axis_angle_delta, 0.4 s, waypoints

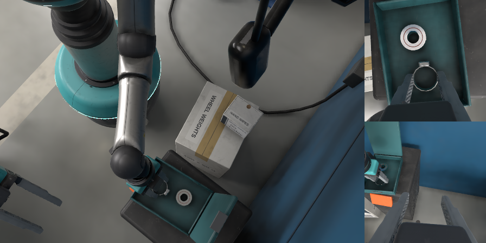R 484 -82 734, 47 56 -68, 77 -63 1, 52. L 442 141 537, 17 19 -97, 75 -66 0, 38. Camera 516 195 1473, -25 3 -97, 13 99 0

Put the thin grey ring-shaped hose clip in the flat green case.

right position: 0.0 0.0 0.0
left position: -0.1 0.0 -0.3; rotation: -0.01 -0.24 0.97 0.5; gripper: 5.2
